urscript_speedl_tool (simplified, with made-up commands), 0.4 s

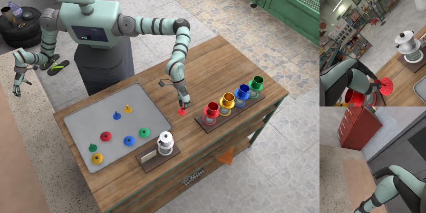R -799 1166 928, 0 100 0, -44 0 -90, 81, tips 13 -10 103, 18 89 104, 3 90 105. L 117 1019 705, -1 100 -1, -59 0 81, 2, tips 13 -30 104, 13 -50 105, 6 -38 53. Base. Camera 1961, 0 82 57, 100 0 0

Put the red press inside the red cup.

right: speedl(in_tool([0.001, 0.000, 0.000, 0.00, 0.00, 0.00]), a=5)
right: rq_move(0)
right: set_thumb([0.000, 0.000, 0.000])
right: set_index([0.000, 0.000, 0.000])
right: set_middle([0.000, 0.000, 0.000])
left: speedl(in_tool([-0.251, -0.132, -0.063, -0.01, 0.01, -0.47]), a=5)
left: rq_move(255)
left: set_thumb([0.000, 0.000, 0.000])
left: set_index([0.000, 0.000, 0.000])
left: set_middle([0.000, 0.000, 0.000])
set_base([0.000, 0.000, 0.000])
